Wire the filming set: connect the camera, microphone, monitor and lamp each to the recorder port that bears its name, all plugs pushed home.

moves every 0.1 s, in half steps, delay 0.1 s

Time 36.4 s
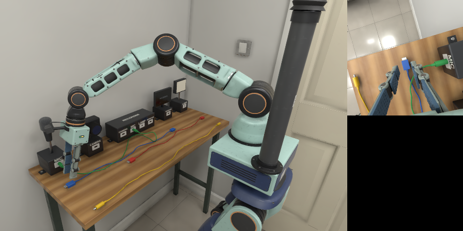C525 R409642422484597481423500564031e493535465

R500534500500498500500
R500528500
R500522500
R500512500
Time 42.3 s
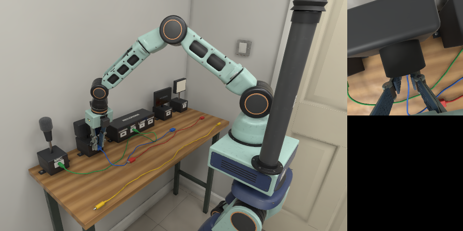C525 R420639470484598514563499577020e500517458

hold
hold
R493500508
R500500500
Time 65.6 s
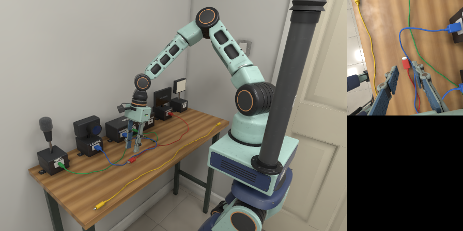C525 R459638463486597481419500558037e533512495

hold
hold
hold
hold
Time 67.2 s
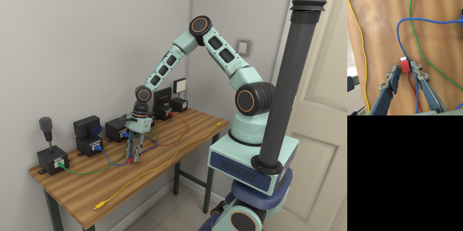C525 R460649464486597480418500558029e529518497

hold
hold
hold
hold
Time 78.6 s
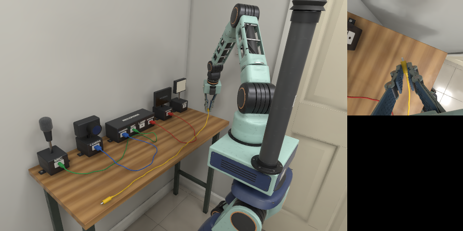C525 R556634578498597524600500509012e572505500

R460496542501446502500e545532525
R458498542501446502500e543538528
R459500544501446502500
R457502545501448502500
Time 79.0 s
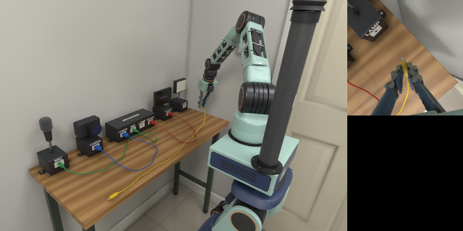C525 R547633587488597521588500548012e580513506

R456506546503450501500
R448518550503456501500
R445530551501464502500
R451536542501478502500
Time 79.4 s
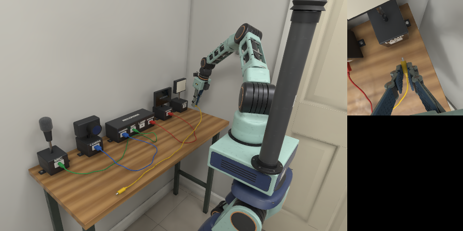C525 R536637598482597516567501574012e579528515

R467532527503490501500
R482518513
hold
hold
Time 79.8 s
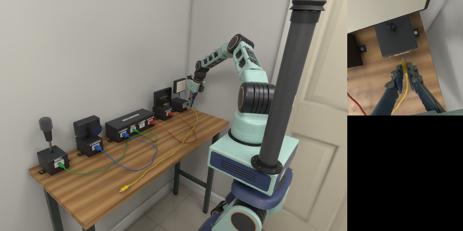C525 R531642602480597516564500577012e576535518

hold
hold
R498498505
R495496509501500497500
R493498508
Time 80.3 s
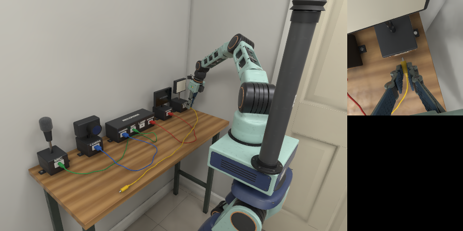C525 R531641602481597516564500577012e575535518

R492500506
R494500505
R492500506
R490500507
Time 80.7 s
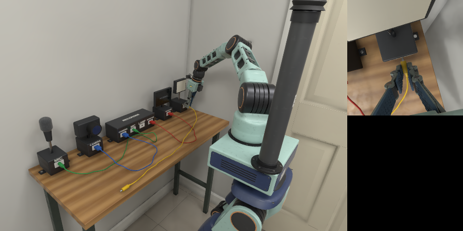C525 R530641603482597516564499577012e574537519

R491498509
R489498510
R486498511
R484498512
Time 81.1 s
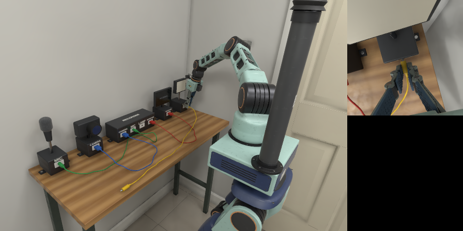C525 R529641604482597515564500577012e572538519

R480498514501500502500
R478498515
R474498515
hold
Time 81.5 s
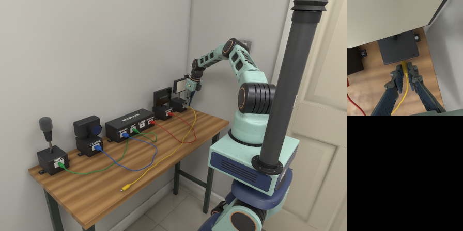C525 R528641605483598514564500577012e570540520

hold
R491498504
R500498500
R502498499
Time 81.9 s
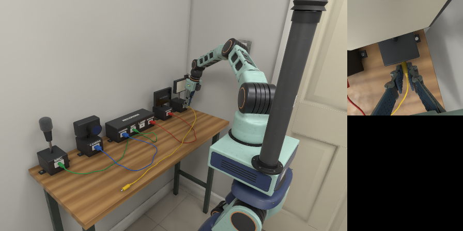C525 R528641605483597515564500577012e571539520

R502498499501498502514
hold
R500498500500500500500
hold
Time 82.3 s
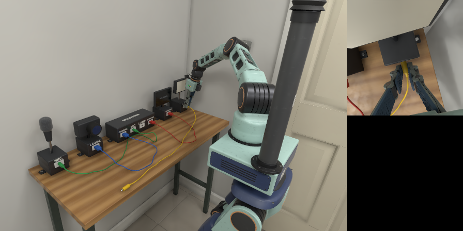C525 R528641605482597515563500578025e572538519

hold
hold
hold
hold
R507474492
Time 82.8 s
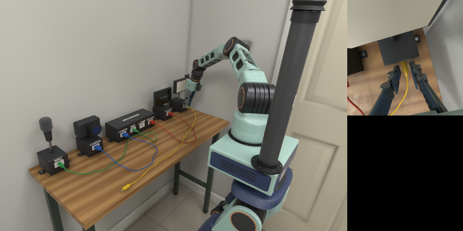C525 R528641605482597515563500577027e572538519

R510450480500498500500
R500448449500490500500
R480466418498482501500
R466482399498476501500
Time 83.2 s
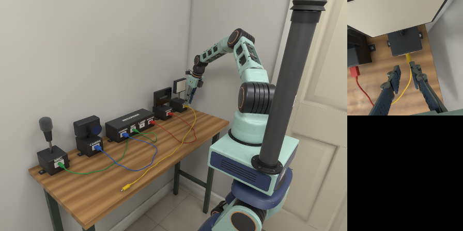C525 R528632594481597514558500582027e576525514

R459494389500472500500
R455500384499470498500
R456500388497472499503e503458470
R455500389498472501500
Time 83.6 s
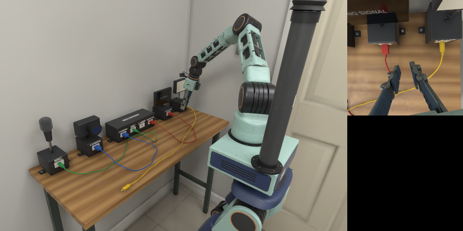C525 R518631569478597510539499592027e577512506

R456500388498472501500
R454500387497472499500
R456500386497470499500
R456500386498470501500
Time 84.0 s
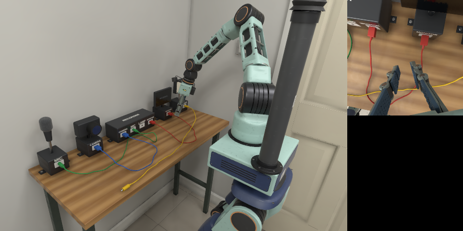C525 R509631545477597506518499598030e574503499

R456500388498472501500
R454500387497472499500
R456500386497472499500
R456500386498472501500
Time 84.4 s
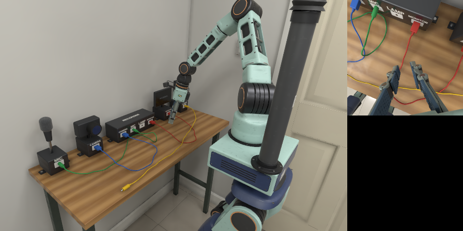C525 R499631520477597500497499600030e568498493

R456500388498472501503
R456500388498472501500e468490484
R456500388498472501500
R456500388498472501500
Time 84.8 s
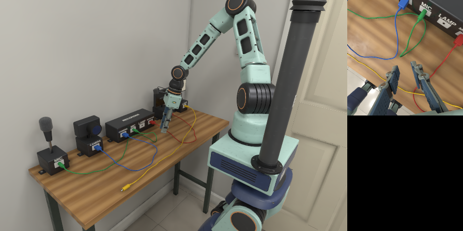C525 R490631495476597495476499597033e559494487

R456500388497470499500
R456500386497470499500
R456500386498472501500
R456500388500474500500
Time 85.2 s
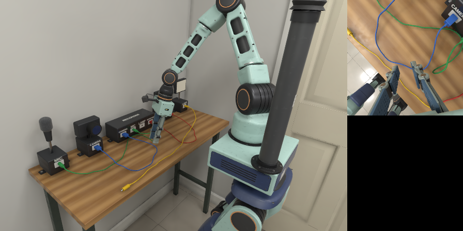C525 R480631470479597489456500590033e548493481

R457500390500472500503
R456500388498470501503
R456502388498472501503
R456500388498472501500
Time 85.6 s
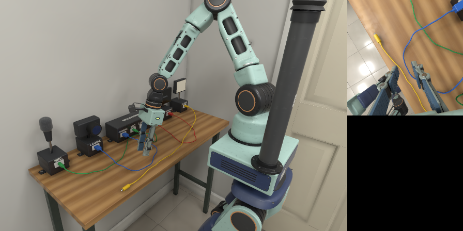C525 R471631445481597485438500578036e534494473

R457502390498472501500
R459506398498474501500
R466516412498478501500
R479528443498486501500
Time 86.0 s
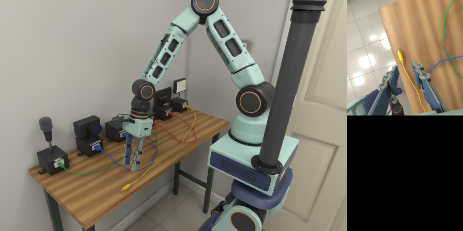C525 R462633423485597482424500565036e521498466

R490536471500494500500
R496524491
hold
R501500502499500503500
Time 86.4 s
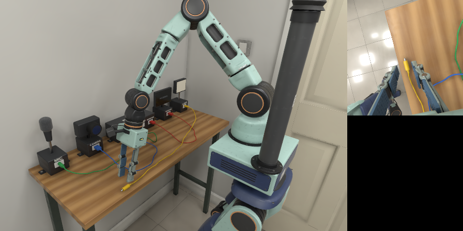C525 R461638419486597481422500563036e516501464

hold
R500500500500500500500
hold
hold
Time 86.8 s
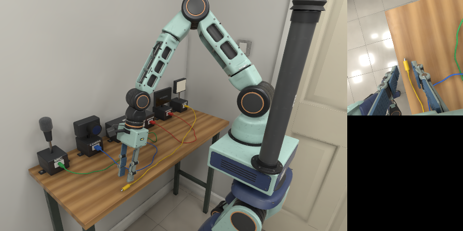C525 R461638419485597481422500562036e516501464

R502518504500500500490
R503538505500498500500
R502546504
R501540502
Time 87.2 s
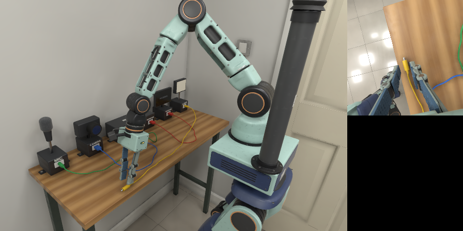C525 R461644420485597481421500562026e512505463

R501534502
R498524501
R500514500
hold
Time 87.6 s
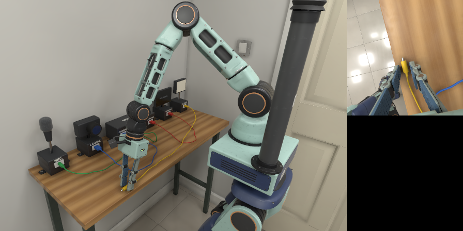C525 R461650420485597481421500562026e508508461

hold
R500502500
hold
R500502500500500500474
hold
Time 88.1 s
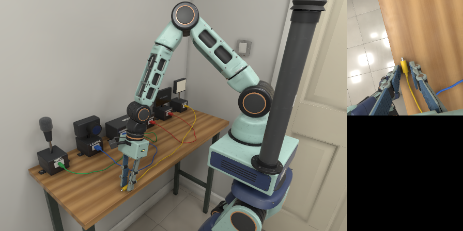C525 R461650420485597481421500562024e508507461

hold
hold
hold
hold
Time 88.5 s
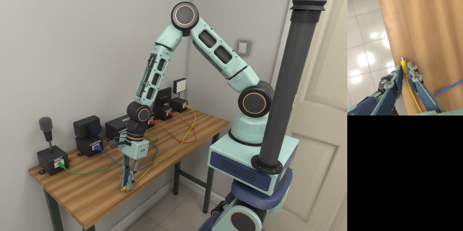C525 R461650420485597481421500562013e508507461

hold
hold
R500472500e519488517
R501444506500504500500
R504430531500514500500
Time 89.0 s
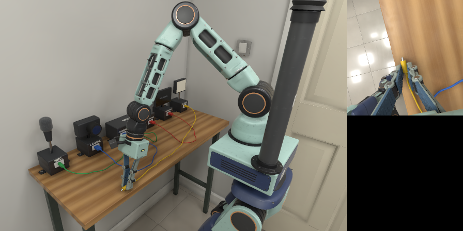C525 R461646420485597481422500562012e512504463

R508434558498526501500
R513458587497540499500
R518482605499548498500
R516496610500552500500
